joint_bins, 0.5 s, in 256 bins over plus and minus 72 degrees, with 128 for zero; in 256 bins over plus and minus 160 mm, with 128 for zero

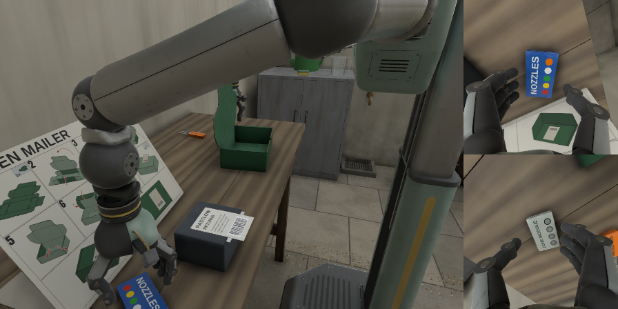R joints 84 37 -102 80 -74 -2 74, 583 -250 52, 0 0 -100, 50 87 0, 65, tips 0 -43 145, 23 41 147, 0 40 146, -23 41 146. L joints 96 75 -120 74 -67 8 -34, 446 625 52, 0 0 -100, 55 83 0, 73, tips 0 46 145, 23 -45 147, 0 -45 146, -23 -45 146. Torso joints 820. Base. Camera 168 901 460, 31 -85 -43, -94 -34 -1

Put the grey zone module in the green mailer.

126 125 124 122 133 129 104 133 128 128 128 128 128 128 128 128 128 128 128 128 121 126 128 126 135 129 129 150 128 128 128 128 128 128 128 128 128 128 128 128 128 128 128 128
